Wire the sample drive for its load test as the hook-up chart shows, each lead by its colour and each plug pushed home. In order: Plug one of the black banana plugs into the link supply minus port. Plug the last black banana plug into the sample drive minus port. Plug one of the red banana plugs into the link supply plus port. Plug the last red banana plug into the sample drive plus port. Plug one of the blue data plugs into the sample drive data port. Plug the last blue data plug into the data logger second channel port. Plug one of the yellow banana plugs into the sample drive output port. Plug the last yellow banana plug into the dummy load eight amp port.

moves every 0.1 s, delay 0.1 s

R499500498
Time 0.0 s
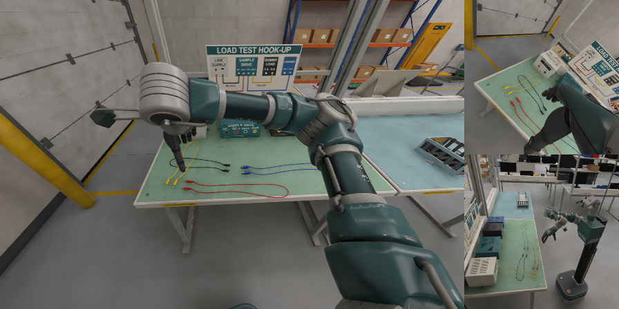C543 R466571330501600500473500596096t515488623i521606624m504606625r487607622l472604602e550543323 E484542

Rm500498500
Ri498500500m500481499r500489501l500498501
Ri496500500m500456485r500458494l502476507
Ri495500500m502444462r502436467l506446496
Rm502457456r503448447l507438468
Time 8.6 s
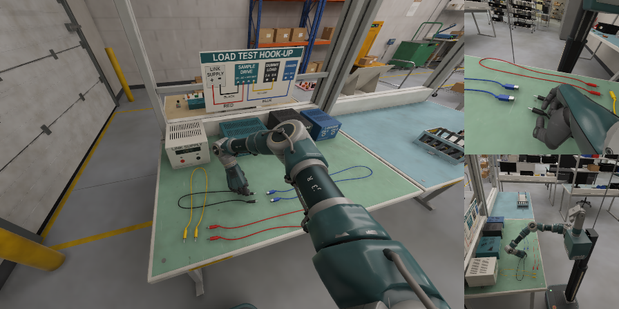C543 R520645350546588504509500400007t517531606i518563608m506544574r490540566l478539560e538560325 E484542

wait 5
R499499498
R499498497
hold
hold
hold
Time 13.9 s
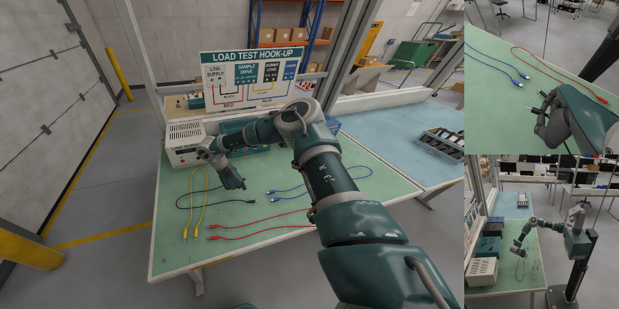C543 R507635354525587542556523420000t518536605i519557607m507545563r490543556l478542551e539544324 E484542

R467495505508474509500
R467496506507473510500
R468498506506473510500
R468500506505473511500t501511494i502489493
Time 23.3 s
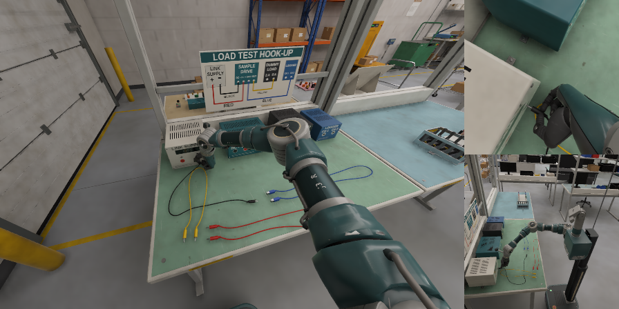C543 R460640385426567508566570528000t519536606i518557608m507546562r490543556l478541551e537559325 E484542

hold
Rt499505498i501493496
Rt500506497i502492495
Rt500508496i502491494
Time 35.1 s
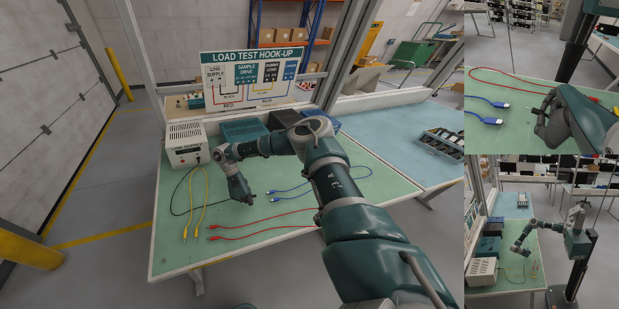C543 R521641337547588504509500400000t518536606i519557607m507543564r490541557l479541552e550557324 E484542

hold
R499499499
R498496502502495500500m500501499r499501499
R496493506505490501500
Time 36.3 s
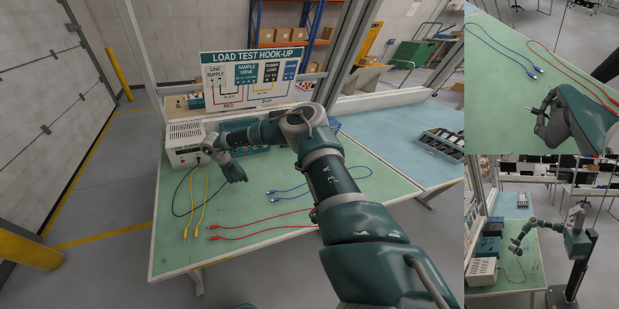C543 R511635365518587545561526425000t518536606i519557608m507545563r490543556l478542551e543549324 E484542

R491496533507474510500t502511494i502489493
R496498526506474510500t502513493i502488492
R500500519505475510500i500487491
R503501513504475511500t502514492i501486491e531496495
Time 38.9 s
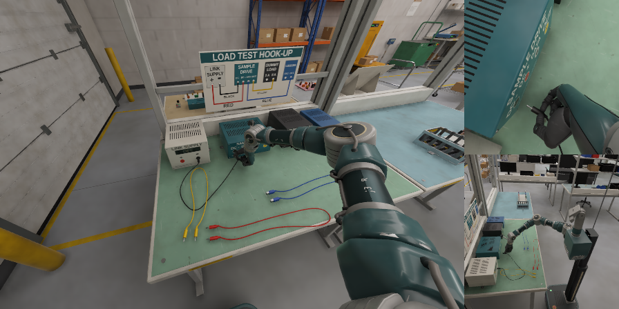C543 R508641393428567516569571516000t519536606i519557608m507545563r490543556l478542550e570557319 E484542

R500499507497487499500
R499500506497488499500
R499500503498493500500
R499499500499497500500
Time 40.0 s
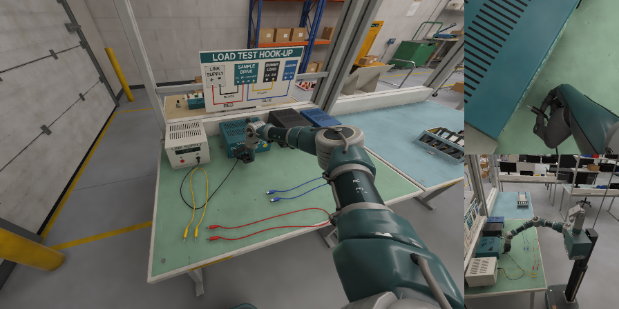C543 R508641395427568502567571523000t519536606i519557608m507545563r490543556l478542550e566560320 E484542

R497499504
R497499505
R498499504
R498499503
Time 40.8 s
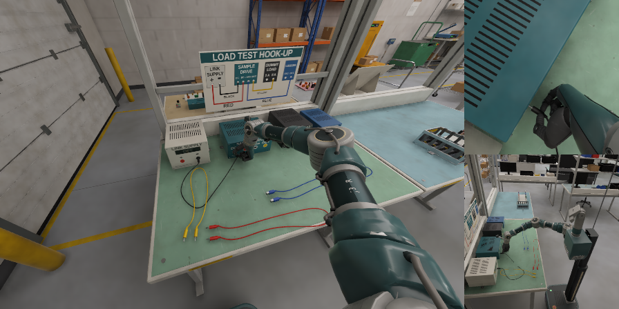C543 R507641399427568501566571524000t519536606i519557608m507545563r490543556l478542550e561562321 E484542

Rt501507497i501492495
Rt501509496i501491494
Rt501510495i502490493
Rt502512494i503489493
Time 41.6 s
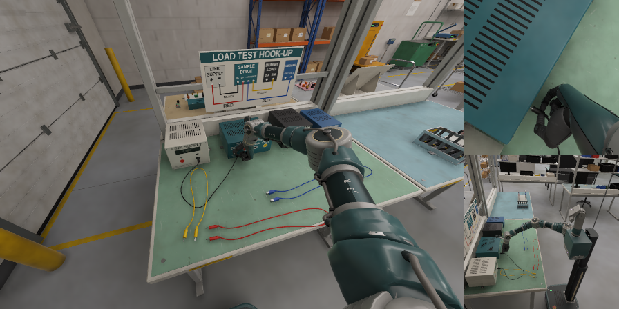C543 R507641399427568501566571524000t518536606i520557608m507545563r490543556l478542550e561562321 E484542

Rt503512494
Rt502508497i501490494
Rt502506497i500491494
Rt502508497i501491494
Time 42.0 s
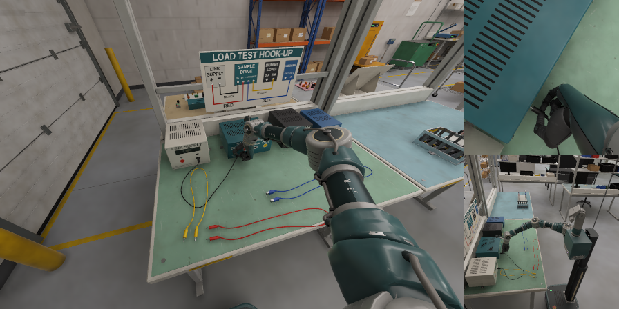C543 R507641399427568501566571524000t518536606i518557608m507545563r490543556l478542550e561562321 E484542

R499500501t502509495i502490493
R498501504t502509496i502491494
R497500506t502510495i502490493
R497498507t503512494i503488492
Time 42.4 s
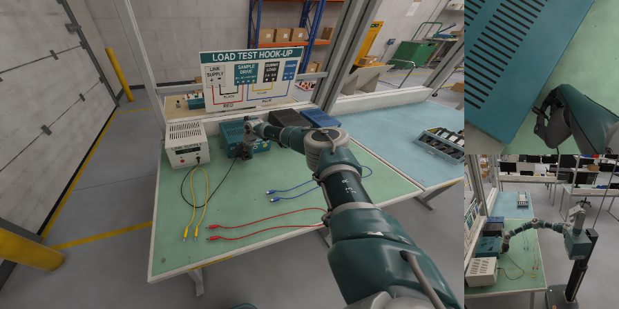C543 R506641401427568501566571524000t518536606i519557608m507545563r490543556l478542550e560563322 E484542

R496497508t503514493i503486491
R495498509t504516491i503484489
Rt505518491i504483488
Rt505519489i504481486
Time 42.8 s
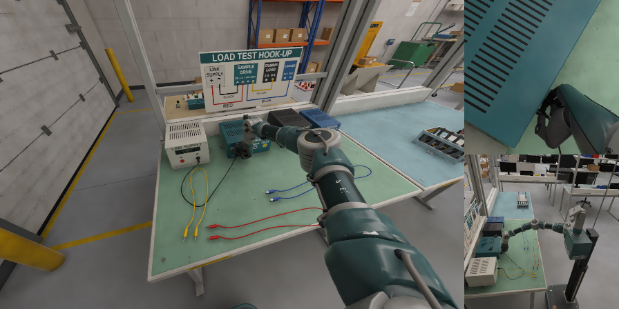C542 R506641403427568501567571524000t517536606i519557608m507545563r490543556l478542550e556564323 E484542

hold
R497498503t506519489
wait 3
R498499500
R499500498
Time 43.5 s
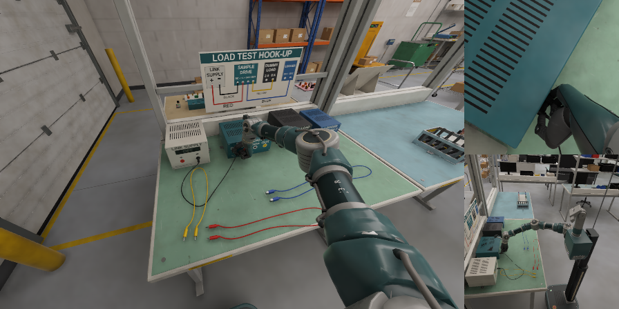C542 R506641403427568501567571524000t517537606i519557608m507545563r490543556l478542550e555564324 E484542

R500501496
R500501496
R499501496
hold
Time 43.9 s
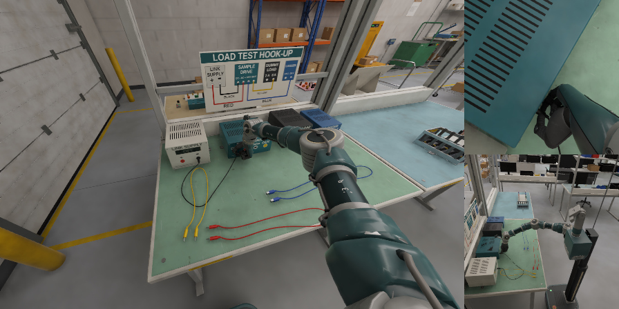C543 R506641402427568502566571524000t518536606i519556608m507545563r490543556l478542550e557564322 E484542

hold
R500500498t503515493i503486490
R500499498t501505498i501495497
R501499498t500499500i500501500
R501498499
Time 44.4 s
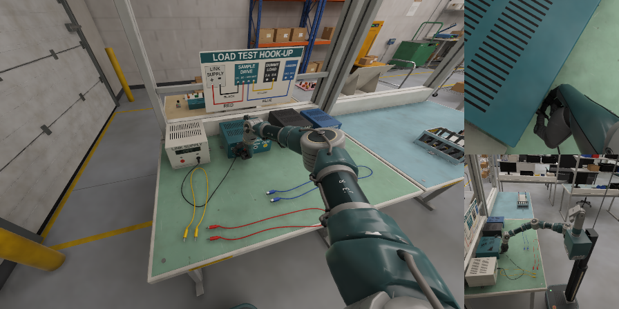C543 R506641402427568501566571524000t519536606i519556608m507545563r490543556l478542550e558563322 E484542

R501498499t500498500i500502500
R502496500t501498501i500502500
R505491502t501496501i500504500
R509487501t500497500i499504500m500500501r500499501l500500501
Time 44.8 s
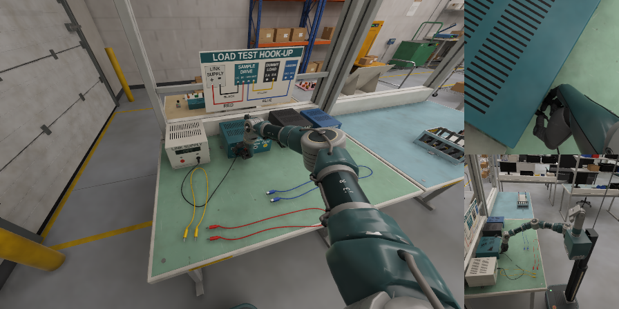C543 R507640402427568501566571524004t519533607i519559608m507545563r490543556l478542550e558563322 E484542

R513483489t499499499m500499505r500498503l500499503e519484496
R516480473i499502500m500498507r500497505l501497504e537478490
R517480459t499500500m500498508r500498506l501499504
R515483453m500500506
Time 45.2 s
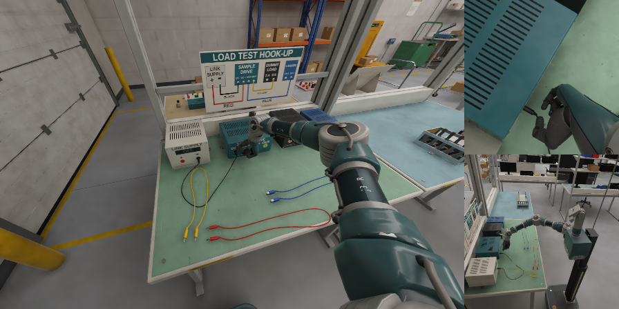C543 R514633394427568502566571524007t518531606i518563608m507543569r490540561l478539554e572555318 E484542

R511487457m500500504l500500502
R508490467m500501503r500500502l500500502
R503494481r500500502
Rr500500502l501500502
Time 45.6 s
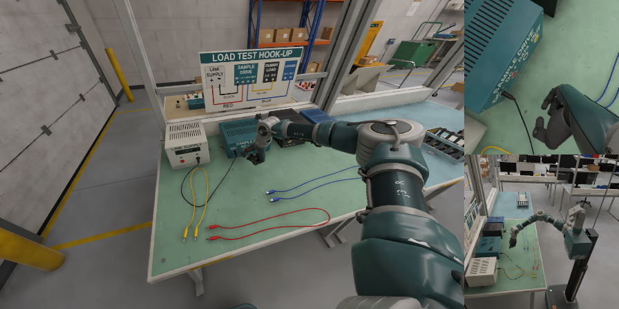C543 R517629381427568502566571524007t518531606i518563608m507543574r490540563l478540557e583551312 E484542

Rr500500502
Rl500500502
hold
R500499498l500500501 B499496506
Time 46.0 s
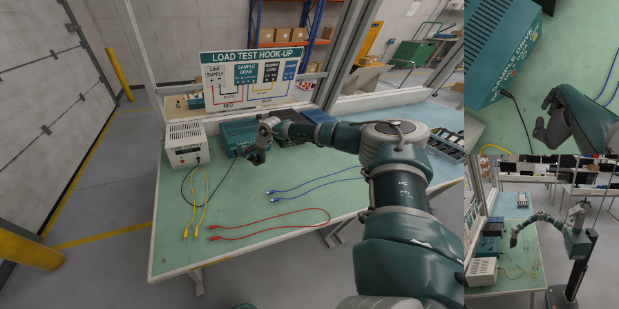C543 R517628380427568501566571524008t518531606i518563608m507544574r490540566l478540559e584551311 E484542

Rl501499501 B496490517
B493482532
B491474544
B489467555
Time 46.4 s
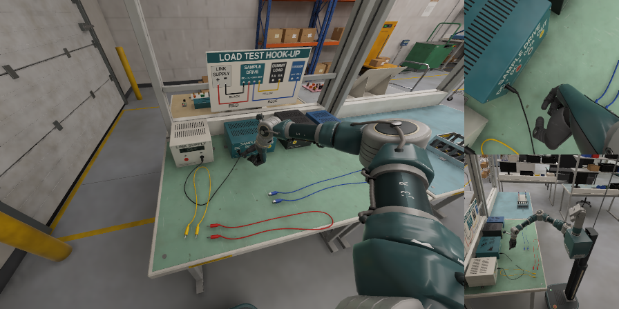C543 R518628380427568501566571524008t518531606i518563608m507544574r490540566l479539560e585551311 E484542

B487461564
B486457572
B486454577
B486453581
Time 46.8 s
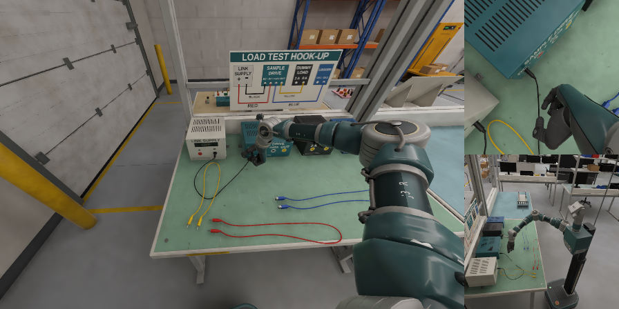C543 R517628381427568501566571524008t518531606i518563608m507544574r490540566l479539560e584551312 E484542

B486452582
B485452581
B486454577
B487458572
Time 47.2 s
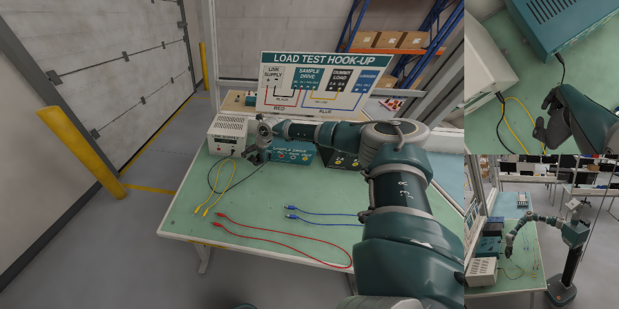C543 R517628380427568501566571524008t518531606i518563608m507544574r490540566l479539560e584551311 E484542

B488463564
B489468555
B491474544
B494481532
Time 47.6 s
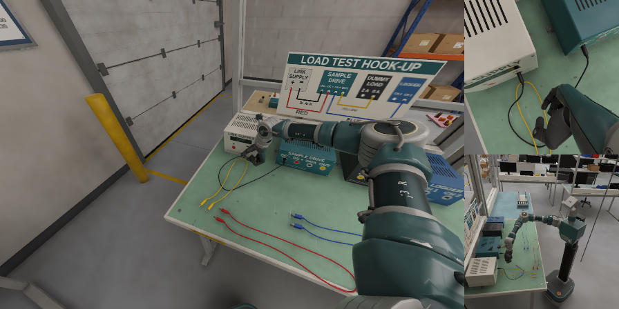C543 R517628380427568501566571524008t518531606i518563608m507544574r490540566l479539560e584551310 E484542

B496490518
hold
hold
hold
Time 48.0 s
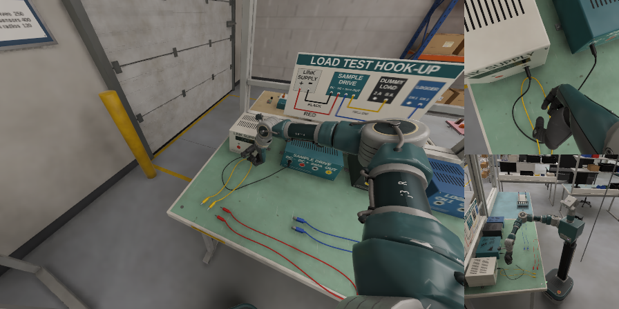C543 R517628380427568501566571524008t518531606i518563608m507544574r490540566l479539560e583551311 E484542

hold
hold
R496498487504496496500
R490497473508492492500
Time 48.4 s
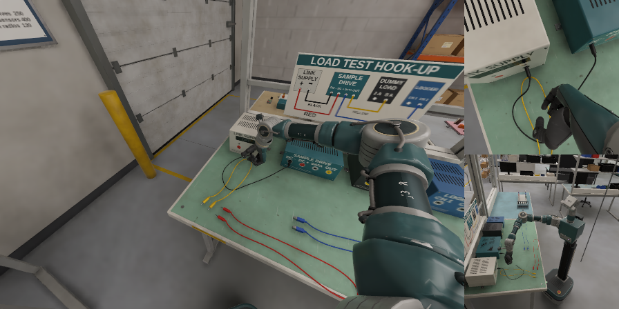C543 R517628380427568501566571524008t518531606i518563608m507544574r490540566l479539560e584551311 E484542

R483495454510490489500
R479494442510489489500
R477494435510490490500
R476496435510490491500
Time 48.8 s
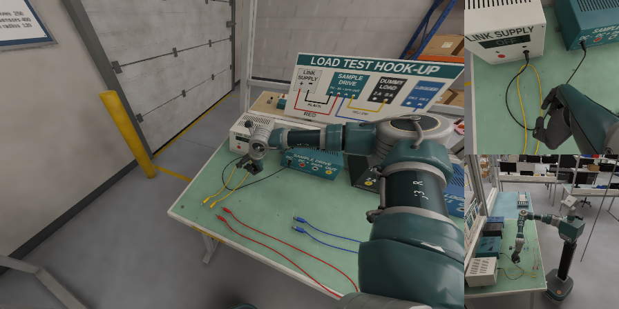C543 R511627361437578501571556543008t518531606i518563608m507544574r490540566l479539560e587546309 E484542

R475498435511490491500e491493505
R474501435512489491500e480494512
R472505436514488490500
R471511439516486489500
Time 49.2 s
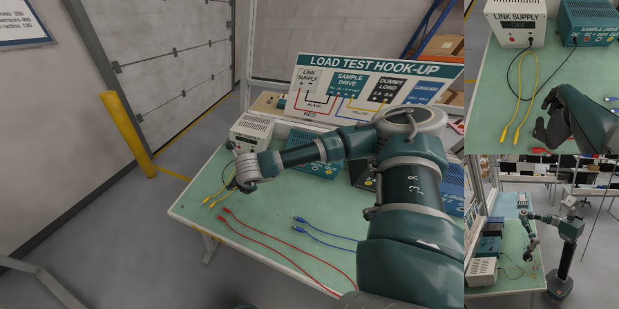C543 R501626336447585506569539561008t518531606i518563608m507544574r490540566l479539560e584543311 E484542

R471523446519483488500
R473532456521482489500
R481537473518485492500
R492535489513490495500
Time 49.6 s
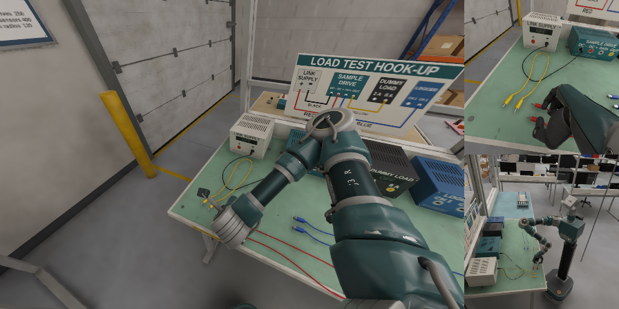C543 R490636316458589519556509582008t518531606i518563608m507544574r490540566l479539560e559551322 E484542

R500526499507495498500e484518502
R502515501
R500506501
hold
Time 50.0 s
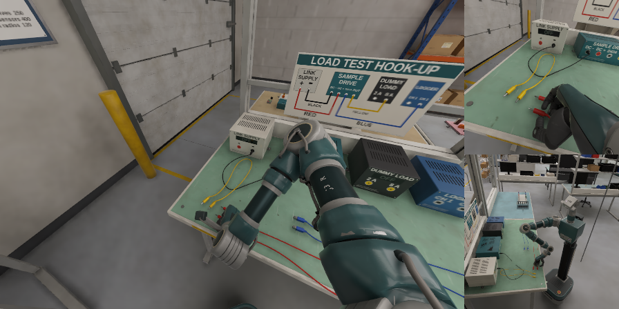C543 R490645316459588524550500586008t518531606i518563608m507544574r490540566l479539560e549560324 E484542

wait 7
R499500499
hold
hold
hold
R501503502
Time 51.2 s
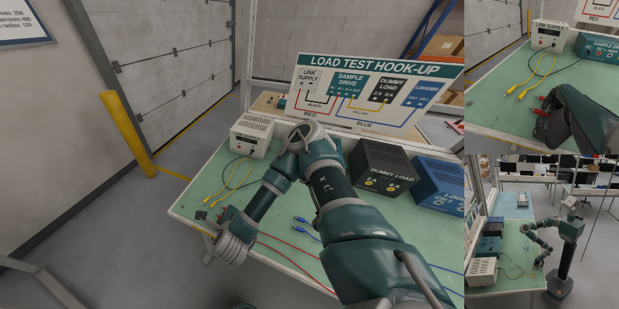C543 R490646316459588524551500586008t518531606i518563608m507544574r490540566l479539560e549560324 E484542

R503506505
R504509505
R502510502
R500509498
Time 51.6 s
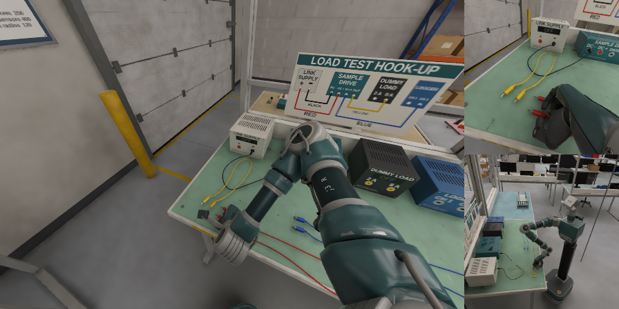C543 R491648318459588524551500586008t518531606i518563608m507544574r490540566l479539560e550560324 E484542

R497507495
R497505494
R497504495
R498504496
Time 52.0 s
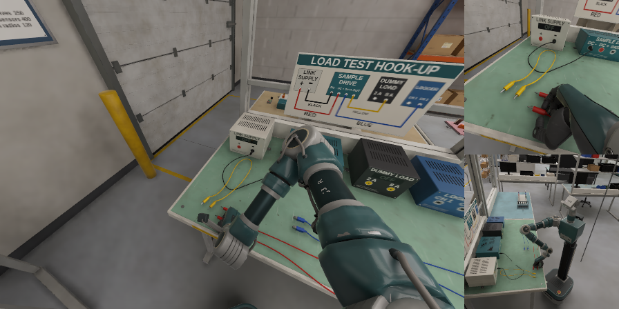C543 R491651317459588524550500586008t518531606i518563608m507544574r490540566l479539560e549563324 E484542

R498504497
hold
hold
R499504498t499502501i500498501
Rt499504501i500496501
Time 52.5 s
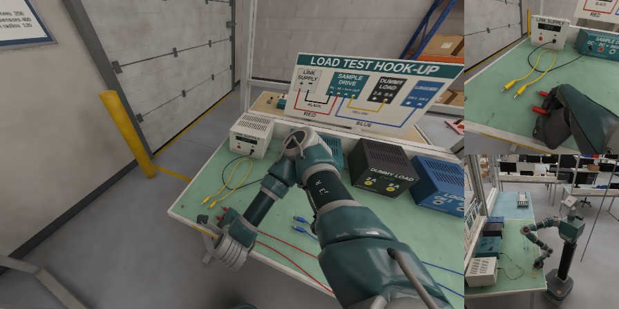C543 R490652317459588524551500586007t518531606i518564607m507544574r490540566l479539560e548564324 E484542

R499505498
Ri500495500
Ri500495500
Rt499502500
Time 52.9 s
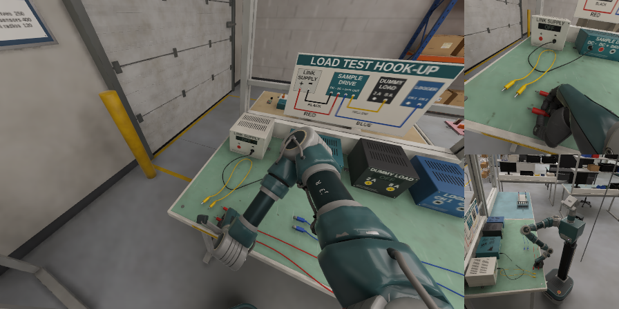C542 R490652317459588524551500586002t518535606i518560607m507544574r490540566l479539560e548565325 E484542

Rt499500499i500499499
Rt500506496i501494496m500500497r500501498l500500498
R499502498t501512493i502489493r500500497
R500498498t501514493i502488494m500500497l501500497
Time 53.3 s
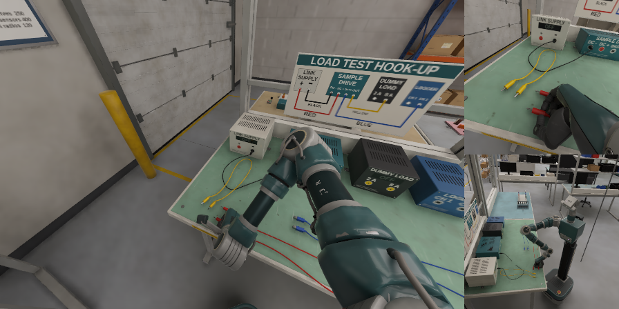C543 R490652317459588524551500586000t519536604i519557605m507544572r490541564l479539558e548565324 E484542

R500491498i502487495m500500497r500500497l501501497
R500485498t501512495i502488495m500500497r500500497
R499480499t500507497i501492497m500500497l500500498
R499478499t500505498i497494497m500500497r500500497l500500498
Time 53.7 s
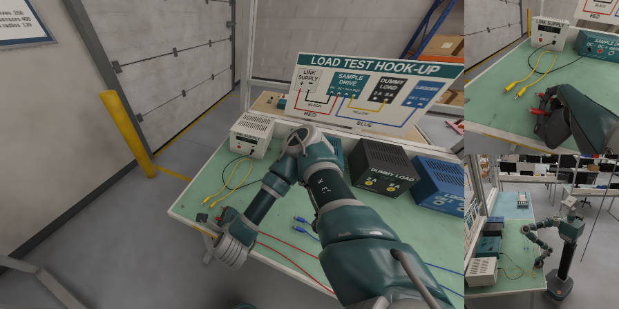C543 R490648316459588523550500586000t518536606i523557608m507544569r490540561l479540556e549563324 E484542

R499480499t501506497m500500497l500500498
R500485499t502506497i500495497m500500497r500501497l500501498
R500492499m500500497l500501498
hold
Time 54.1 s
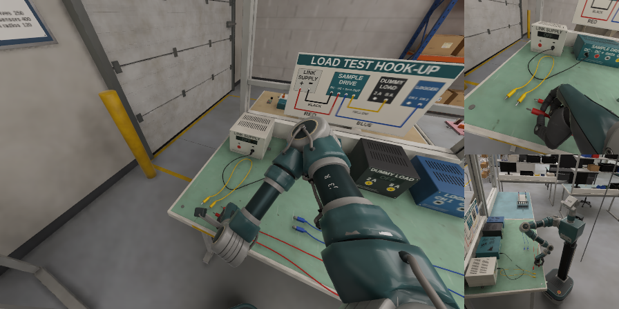C543 R490641316459588524551500586000t518535606i519557607m507544565r490541558l479540553e551557324 E484542

Rm500501498r500501498l500501498
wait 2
Rr499501499 B501493500
B502481501
B504467501
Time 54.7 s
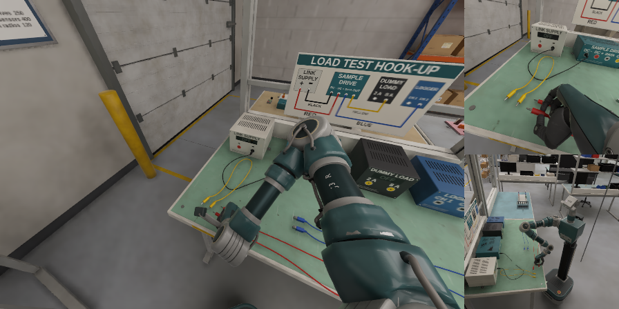C543 R490641316459588524551500586001t518535606i519557607m507545563r490542556l478541551e551557324 E484542

B504459501
B504458501
B504464502
B503476501
